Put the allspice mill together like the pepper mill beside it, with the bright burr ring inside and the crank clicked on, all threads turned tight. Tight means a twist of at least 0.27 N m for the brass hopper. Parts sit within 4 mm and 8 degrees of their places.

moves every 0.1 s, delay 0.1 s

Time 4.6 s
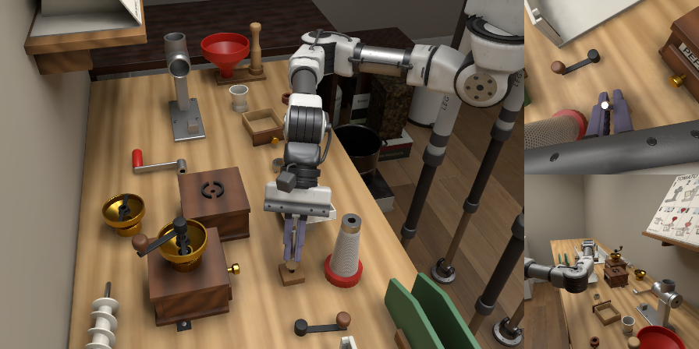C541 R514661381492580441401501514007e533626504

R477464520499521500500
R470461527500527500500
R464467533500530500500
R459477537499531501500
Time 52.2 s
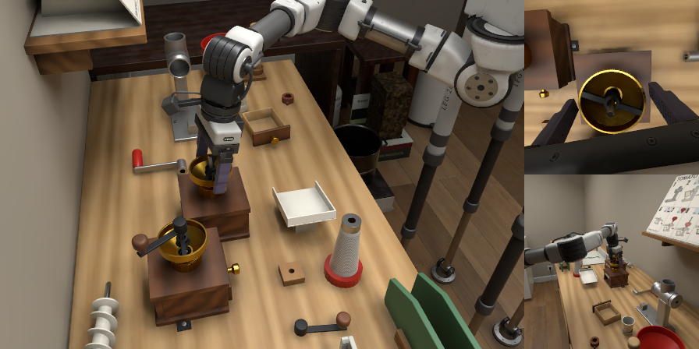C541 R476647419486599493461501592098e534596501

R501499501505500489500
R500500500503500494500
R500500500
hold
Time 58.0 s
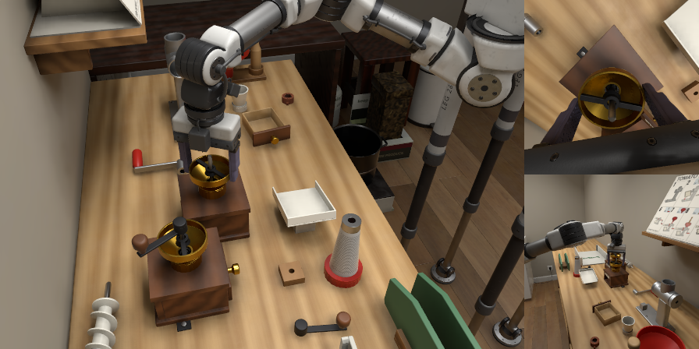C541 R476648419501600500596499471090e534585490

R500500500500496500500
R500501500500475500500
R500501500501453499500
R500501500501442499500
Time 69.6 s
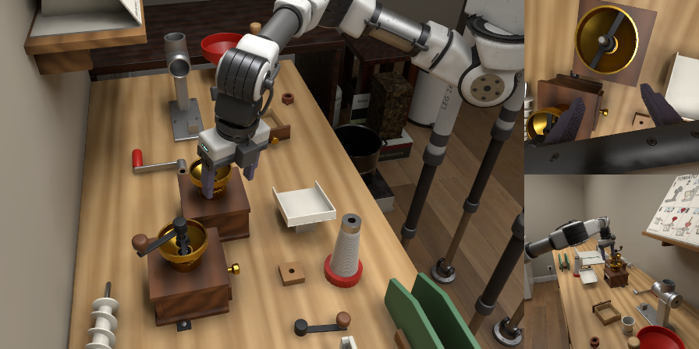C541 R486642404486599508575505566072e531586482

R512508480505468504494
R512508480505468504500
R512508480504468504495
R512508479502468504500
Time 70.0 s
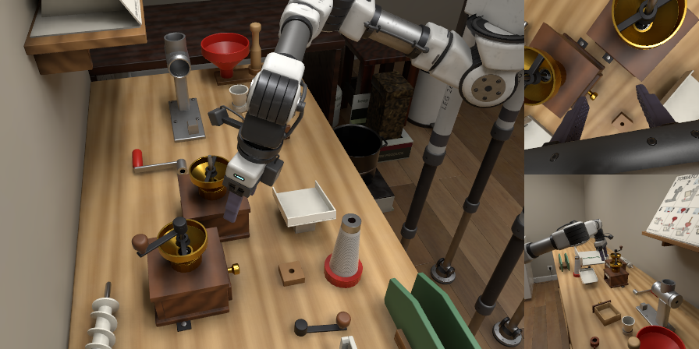C541 R492646395476597506534503594061e531587479

R511508479501468504500
R511508479500469505500
R512508478498469505495
R513509477497468504500
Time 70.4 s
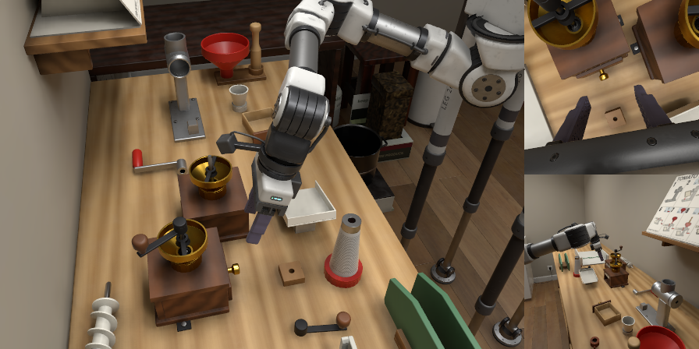C541 R497649386470595493487503599056e530589479

R514508477496468504497
R514508477495468504500
R514508477495468504497e496522509
R514508478495468505500e496523506
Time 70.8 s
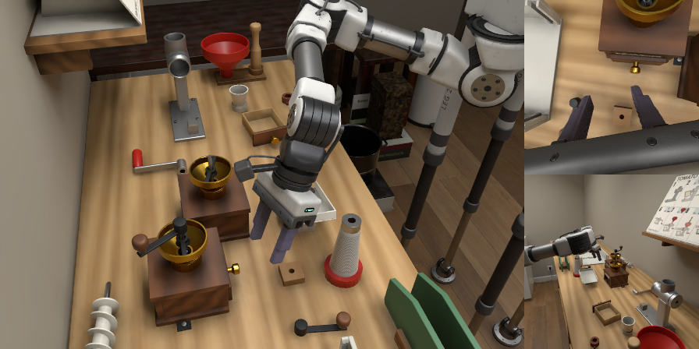C541 R503653376472592472442507581050e528595482

R515508478495468505497e496523504
R516508478495468504500
R516508478496468504497
R516508478496468505500
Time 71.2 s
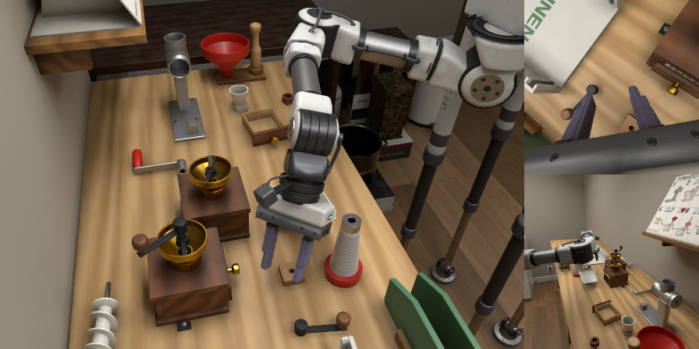C541 R510656367484588454411507544044e527605484

R516509479495469504500
R514511482496473503500
R511513485497478503500
R507515490498487502500
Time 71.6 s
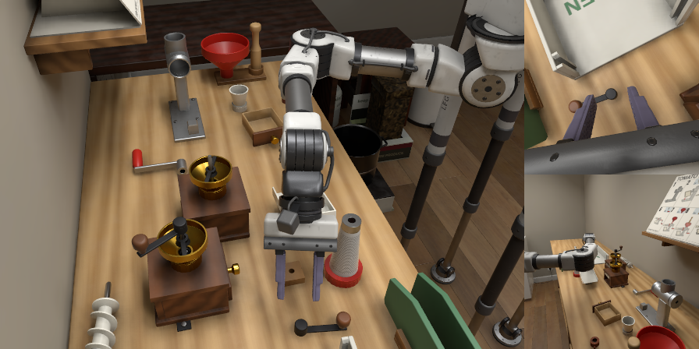C541 R516660358501584446400503502044e525615481

R503515495499495501497
R501509498500499501497
R500503499500500500497
hold
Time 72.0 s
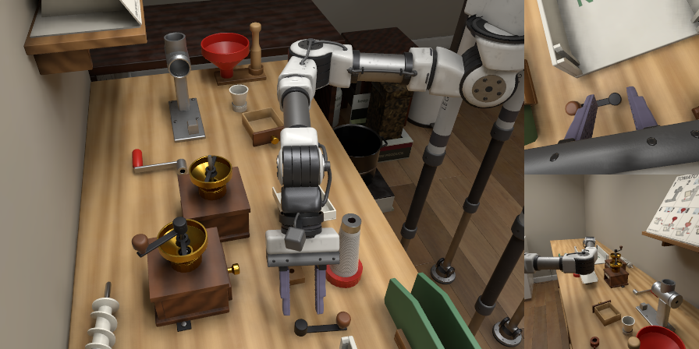C541 R517665356504583445400501494041e524620479

hold
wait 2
R500508500498500500500
R500516499496500500500
R500520498496500500500
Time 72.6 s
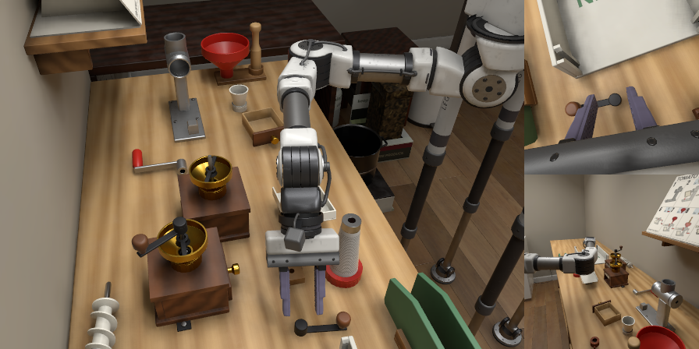C541 R517666356505582444400502494041e525621479

R500520497
R500516498499500500500
R500513498
R500507499
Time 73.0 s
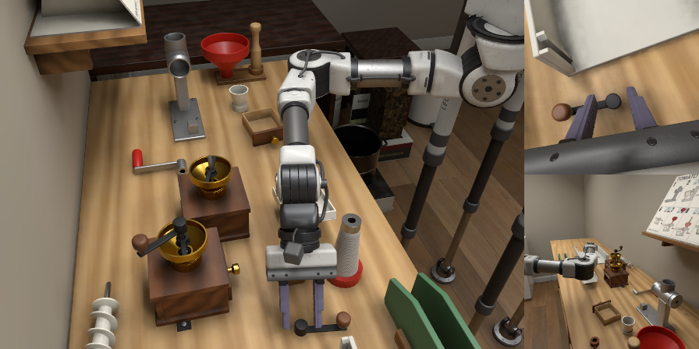C541 R518674355505580440400502494041e525627480

hold
hold
R500500500500500500460
hold
hold
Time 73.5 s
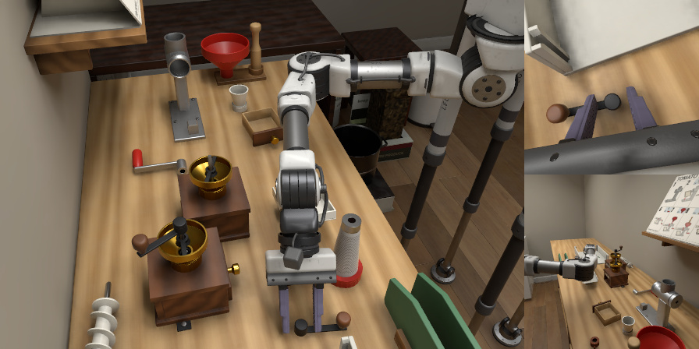C541 R518676354505580440400502494041e525628480

hold
hold
hold
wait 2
R500489502
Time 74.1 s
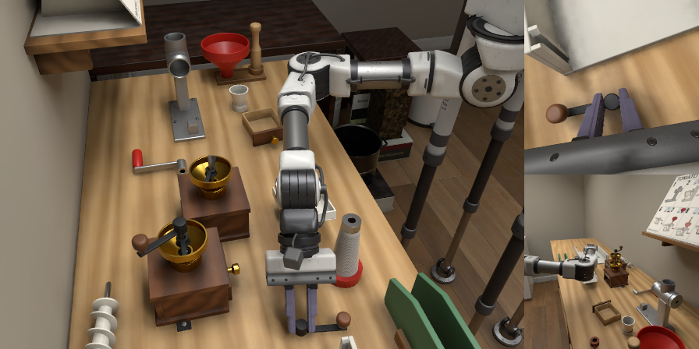C541 R517676354505580440400502494021e525628480

R499478505500501500500
R496470511500504500500
R490468518500509500500
R481469529500517500500
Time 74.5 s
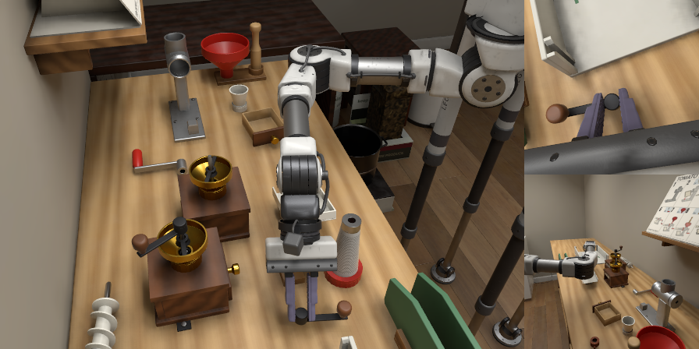C541 R517668357503580440400502497021e525623482

R473471539500524500500
R469472544500528500500
R468472545500530500500
R468472546500530500500
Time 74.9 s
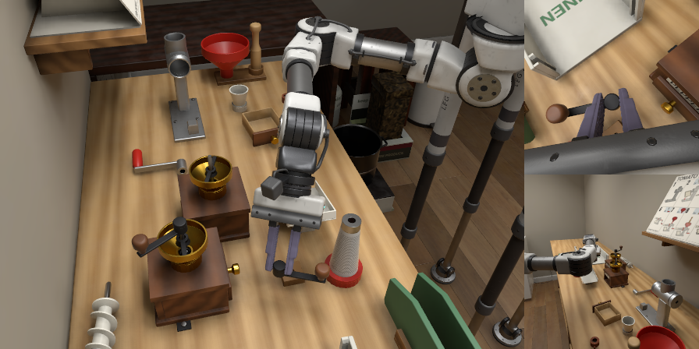C541 R506655372483580443404501530021e529612495

R468473547500530500500
R468473547500530500500
R469473547500529500500
R469472547500529500500
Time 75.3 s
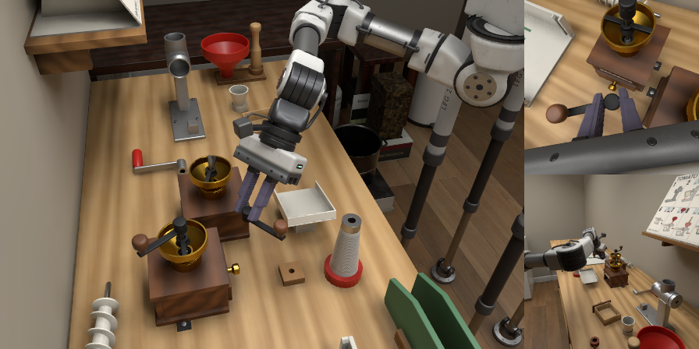C541 R492643392460580456427501568021e535601506

R470472546500529500500
R474475543501527500500
R478479537501523500500
R485489525500516500500
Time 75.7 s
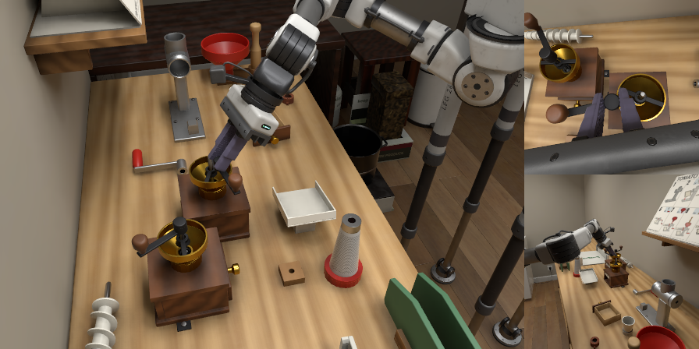C541 R479632412446581477462501592021e541592511

R492498513500509500500
R496501505
hold
R500500500
